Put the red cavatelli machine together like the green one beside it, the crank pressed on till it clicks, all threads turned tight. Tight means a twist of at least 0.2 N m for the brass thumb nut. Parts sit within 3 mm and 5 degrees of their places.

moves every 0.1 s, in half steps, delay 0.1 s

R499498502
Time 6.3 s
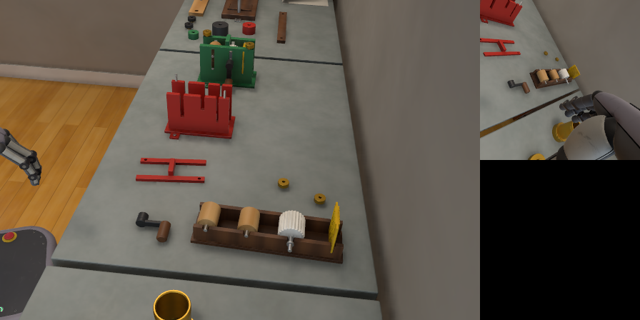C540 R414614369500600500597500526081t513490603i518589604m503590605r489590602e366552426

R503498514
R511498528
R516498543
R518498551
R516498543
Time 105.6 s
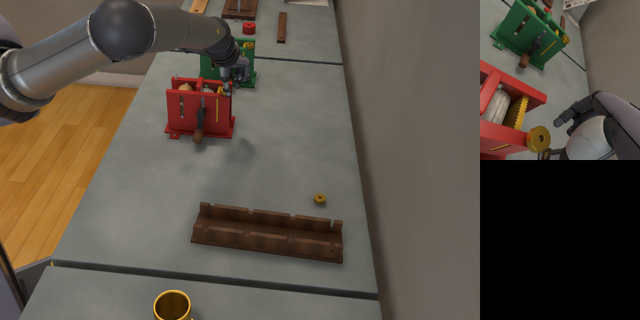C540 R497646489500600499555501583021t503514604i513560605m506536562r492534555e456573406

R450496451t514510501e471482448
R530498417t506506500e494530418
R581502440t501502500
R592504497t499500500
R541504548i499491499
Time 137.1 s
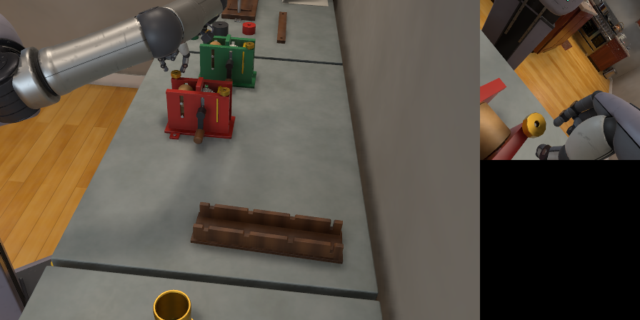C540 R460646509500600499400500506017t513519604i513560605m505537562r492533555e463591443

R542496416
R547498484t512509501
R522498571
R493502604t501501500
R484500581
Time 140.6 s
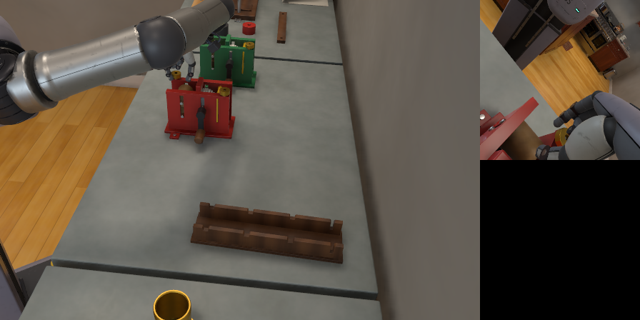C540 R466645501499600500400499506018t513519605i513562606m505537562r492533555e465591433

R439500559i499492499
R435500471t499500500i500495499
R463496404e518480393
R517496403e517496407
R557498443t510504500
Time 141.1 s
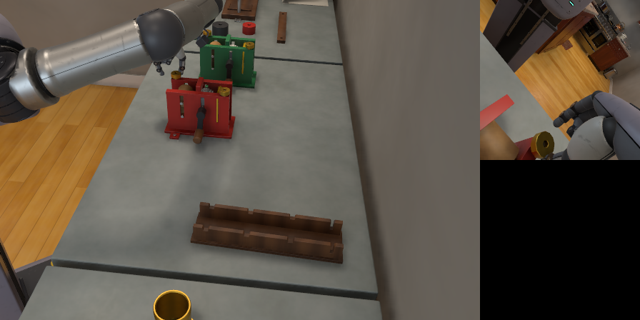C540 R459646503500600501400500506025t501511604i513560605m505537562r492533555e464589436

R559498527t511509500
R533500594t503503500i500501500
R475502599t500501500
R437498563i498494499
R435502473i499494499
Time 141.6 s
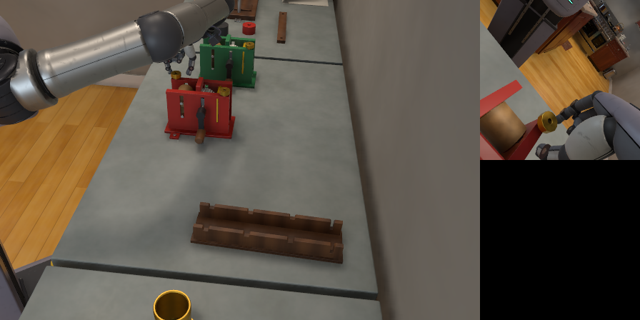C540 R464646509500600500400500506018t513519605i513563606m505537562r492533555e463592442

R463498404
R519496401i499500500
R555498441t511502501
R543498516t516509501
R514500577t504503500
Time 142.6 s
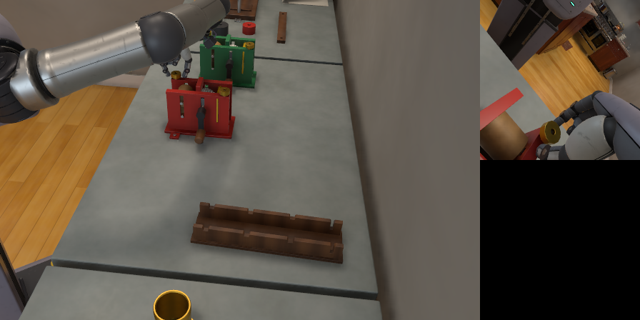C540 R463646504500600500400500506017t513519605i513560605m505537562r492533555e464591438

hold
R496500502
hold
hold
R498498500500490500500
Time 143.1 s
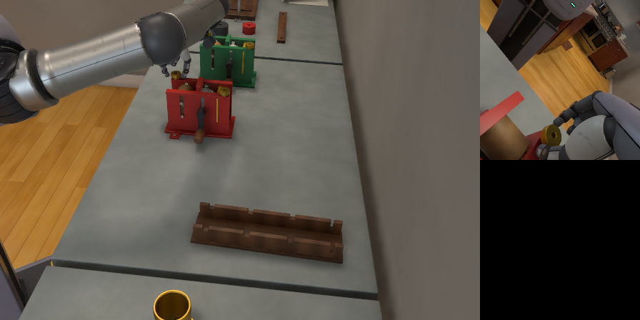C540 R462646504500600500400500506017t513519605i513560605m505537562r492533555e464591436

R498498500500476500500
R500498500500464498500
R500498502500458498500
R498498502500464500500
hold
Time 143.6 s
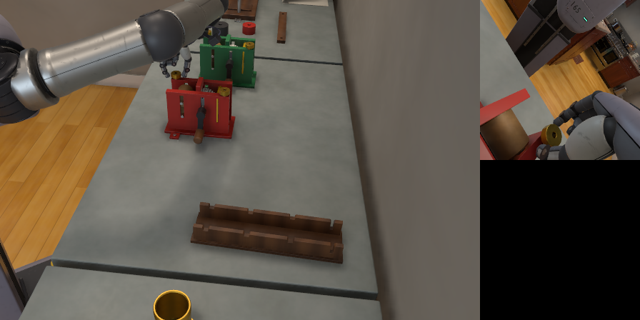C540 R463646504500600500401500487017t513519605i513560605m505537562r492533555e464591440

hold
hold
hold
hold
hold
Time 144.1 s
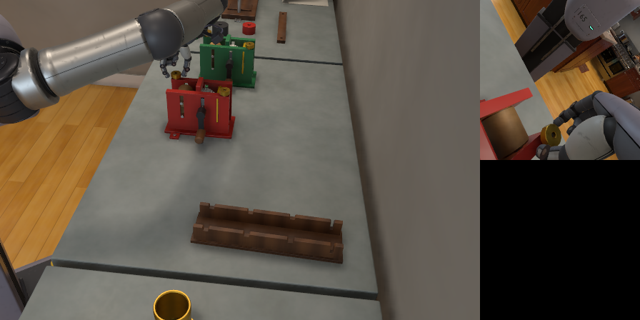C540 R462646504500600500402500481017t513519605i513560605m505537562r492533555e463592443

hold
hold
hold
hold
hold
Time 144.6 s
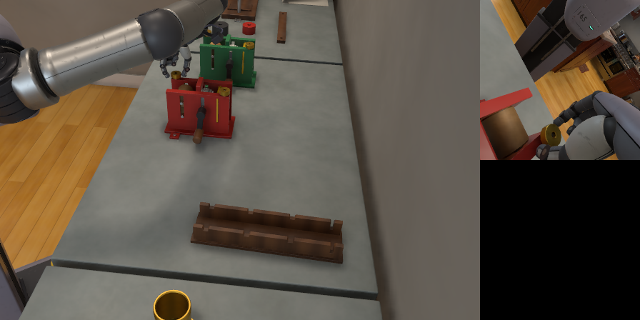C540 R462646504500600500402500481017t513519605i513560605m505537562r492533555e463592443

Rt500501500i500499500
Rt500510500i500490500
Rt500506499i500493499
Rt501519494i502482494m500500498r500501498
Rt504532485i506470485m500500497r500500497
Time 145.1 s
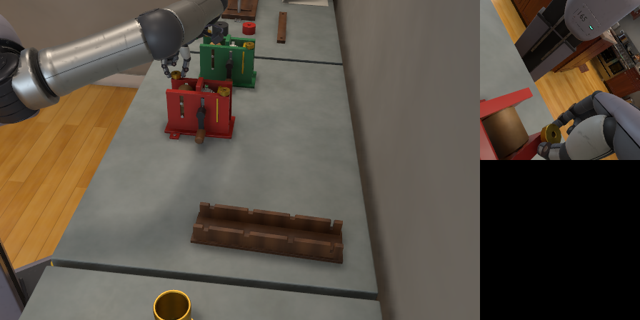C540 R463646504500600500402500481012t513522605i513556606m505537562r492533555e463592443

Rt506540477i508463477
Rt505539478i508464478m500500497r500500498
Rt505540478i508463477m500500497r500500498
Ri508462477r500500498
Rm500500497r500500498
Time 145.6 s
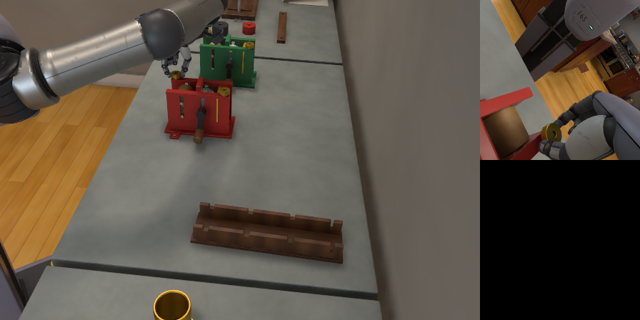C540 R463646504500600500402500481009t513524604i513555605m505537558r492534551e463592443

hold
Rt505540477m500500498r500501498
Rm500500498r500501498
hold
hold
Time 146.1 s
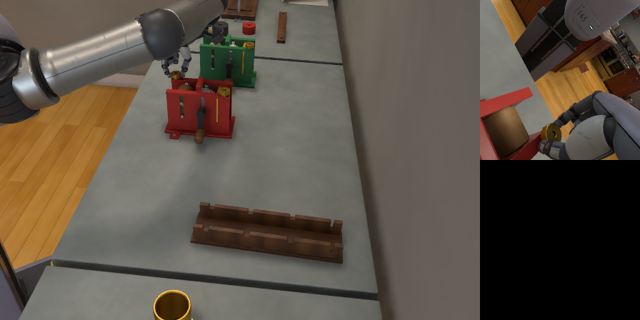C540 R463646504500600500402500481009t513524604i513555605m506537554r492535549e463592443

Rm500501499r500501499
hold
hold
hold
R496498498500508498500
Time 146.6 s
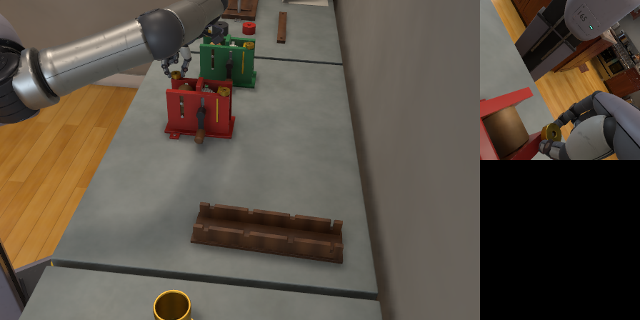C540 R463646504500600500402500481010t513524604i513555605m506538553r492536547e463592443

R496498498500516498500
R496498498500524500500
R496498500500528500500
R496498500500528500500
R496498500500528500500
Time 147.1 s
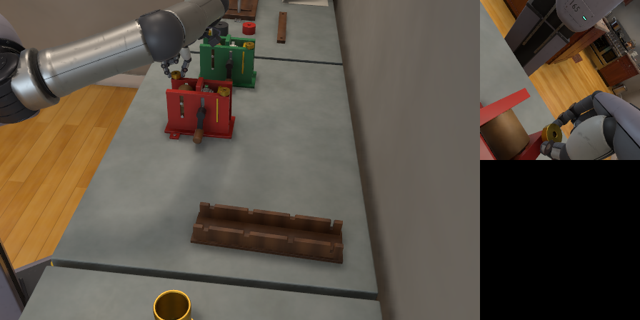C540 R463646504500600500400500494009t511524604i513555605m506538553r492536547e464591440

R496498502500528500500
R496498502500528500500
R496498502500530500500
R496498502500530498500
R496498502500530498500t513539478
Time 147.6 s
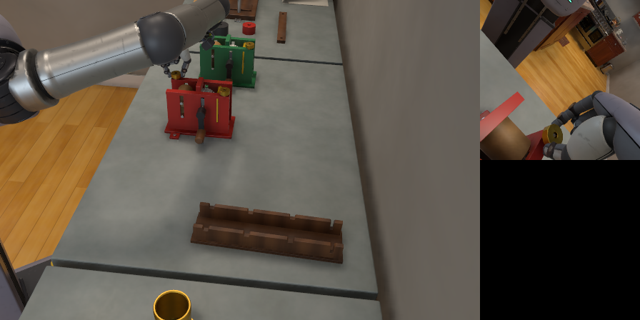C540 R463646504500600500401500513009t507525603i514555605m506538553r492536547e465590435

R496498504500528498500
R498496504500528500500
R498498504500528500500t515539477
hold
Rt517540477i506463477
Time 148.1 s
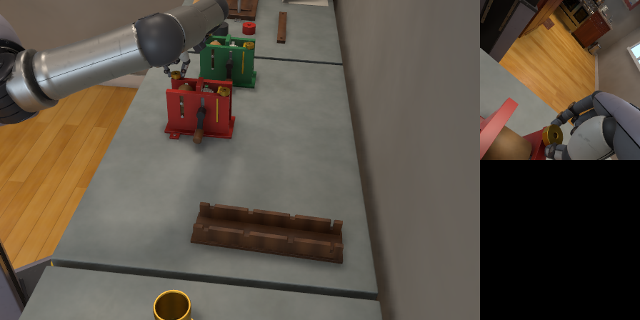C540 R463646504500600500405500532008t505525603i515554605m506538553r492536547e465589431

hold
hold
Rt519540476
hold
hold
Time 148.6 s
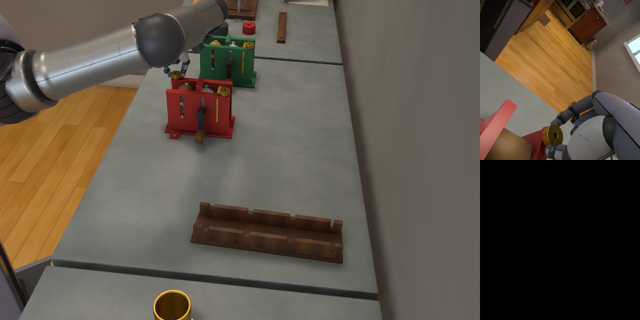C540 R463646504500600500406500534009t505525603i515554605m506538553r492536547e465588430

hold
R498498500t519541475i507464478
hold
hold
hold
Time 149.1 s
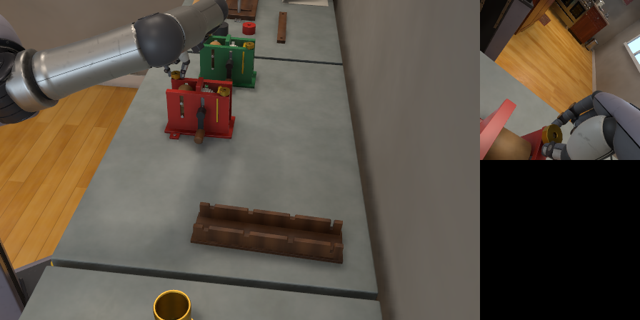C540 R463646504500600500406500534010t509524604i514554605m506538553r492536547e465588430

Ri508465479
hold
R498498500500504500500
hold
hold
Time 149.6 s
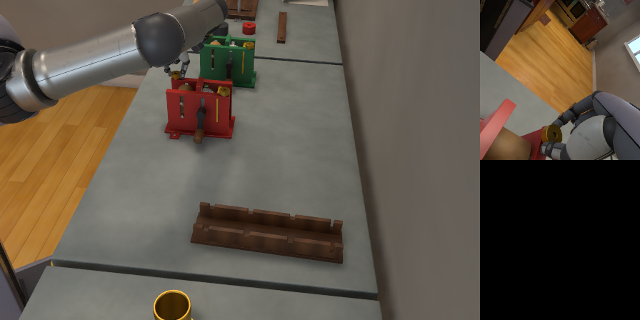C540 R463646504500600500406500534010t510524604i513554605m506538553r492536547e465588430

hold
hold
hold
R498498500500506500500
R496498500500512500500
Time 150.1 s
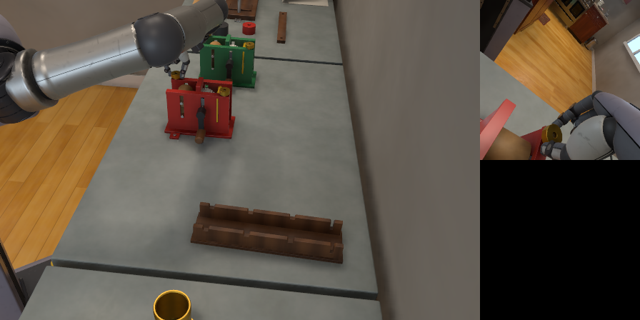C540 R463646504500600500406500535010t510524604i513554605m506538553r492536547e465588429

R496498500500518500500
R498498500500518500500
R498498498500514500500e503504486
hold
hold
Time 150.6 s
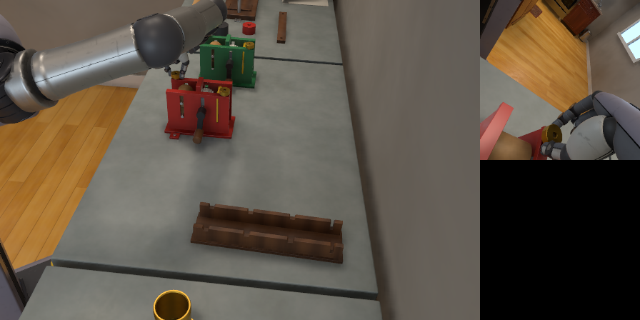C540 R463646504500600500410500543010t510524604i513554605m506538553r492536547e465588427

hold
hold
hold
Rt514534483i505472486
Rt506512497i501490497
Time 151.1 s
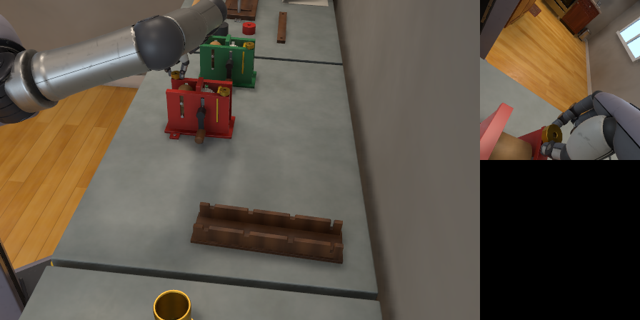C540 R463646504500600500410500544010t510524604i513554605m506538553r492536547e465588427

R498496500t500499500i500501500
Rt500498500i499502500
Rt501497500i500503500
Rt501496500i500503500
Rt503490500i500509500m500499504r500499503
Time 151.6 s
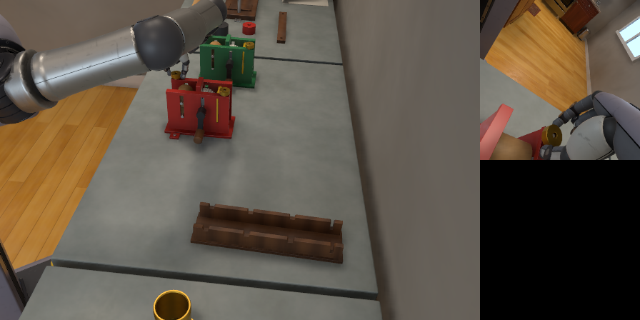C540 R463646504500600500410500544015t509521604i513558605m506538553r492536547e465588427

Rt502493500m500500505r500498505
Rt502496500i499504500m500500505r500498506
Rm500500505r500499505
Rt501501500m500499504
Rm500499503r500500502
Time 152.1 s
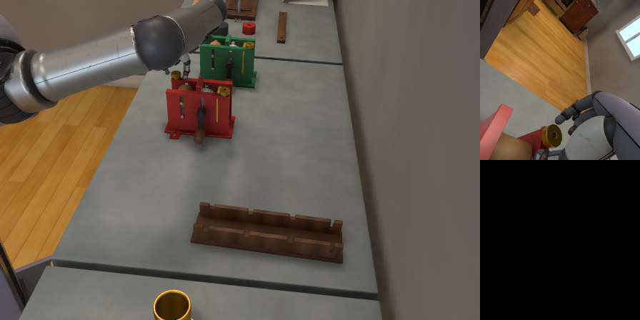C540 R463646504500600500410500544025t512514604i512565605m506537560r492534554e465588427

R496496500
R496480500m500500501
R498460500
R506442496
R517432489500498500500
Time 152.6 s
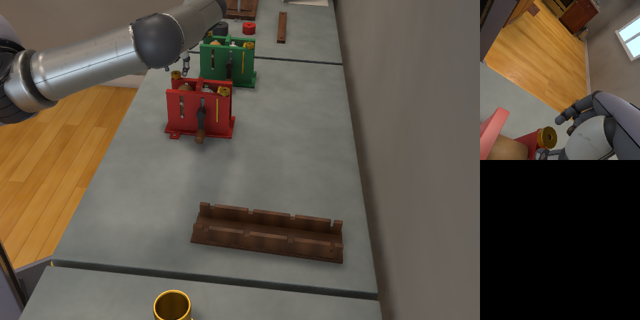C540 R463642504500600500410500544023t512514604i512564605m506537562r492534555e465587426

R535424478500494498500
R552420469500492498500
R570414458500488500500
R583414450500486500500
R595424443500484500500
